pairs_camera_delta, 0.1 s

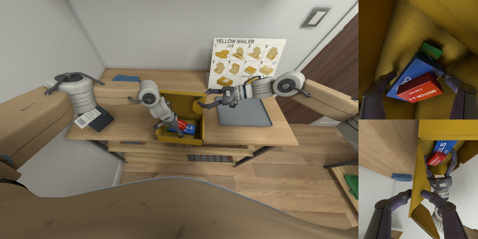R 99 -86 551, -85 12 51, -19 84 -51, 13, tips 0 -17 144, 0 12 145. L -6 44 662, 30 38 87, -45 -75 48, 93, tips 0 55 146, 0 -54 146. Base. Head 5 57. Camera 601, 0 -54 -84

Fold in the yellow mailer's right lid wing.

R: position x=-1 y=-2 z=+2 rotation rx=+0.0 ry=+0.0 rz=+0.1 grip=-13 thumb thumb_x=+0 thumb_y=+7 thumb_z=-2 index index_x=+0 index_y=-10 index_z=-4 | L: position x=-1 y=+6 z=+7 rotation rx=+0.2 ry=-0.4 rz=+0.1 grip=-15 thumb thumb_x=+0 thumb_y=-1 thumb_z=+0 index index_x=+0 index_y=+4 index_z=+1 | base forward=+0 left=+0 turn_left=+0.0
